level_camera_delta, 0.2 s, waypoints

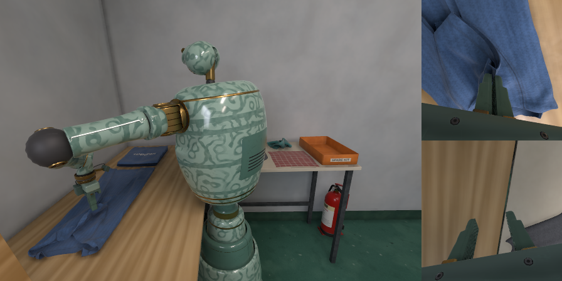R -51 391 1407, -11 98 14, 95 6 31, 43. L -492 480 682, -1 100 0, 76 0 -65, 3. Base. Camera 1357, -1 31 95, 100 4 0

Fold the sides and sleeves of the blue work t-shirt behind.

R500500500 L474480506500493500503 B500500500
